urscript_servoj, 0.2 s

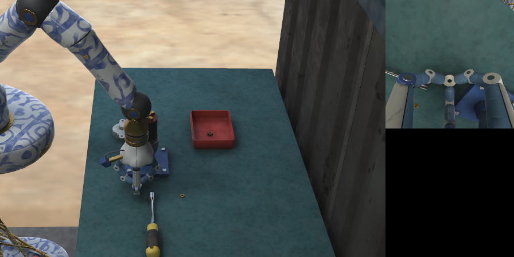R joints 10 40 16 106 -17 37 -99, 516 20 11, 0 0 -100, -42 91 0, 20, tips 0 -18 132, 16 9 132, -15 9 132. Torso joints 524. Base. Camera 1089 -1169 1113, -28 77 -57, 93 36 4
servoj([0.1822, 0.6918, 0.2861, 1.8505, -0.3010, 0.6380, -1.7198])
rq_move(220)
set_thumb([0.000, -0.018, 0.132])
set_index([0.016, 0.009, 0.132])
set_middle([-0.015, 0.009, 0.132])
set_torso([0.524])
set_base([0.000, 0.000, 0.0000])

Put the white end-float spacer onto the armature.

servoj([0.1880, 0.6739, 0.2937, 1.8509, -0.2951, 0.6552, -1.7248])
rq_move(246)
set_thumb([0.000, -0.013, 0.129])
set_index([0.007, 0.004, 0.127])
set_middle([-0.007, 0.005, 0.127])
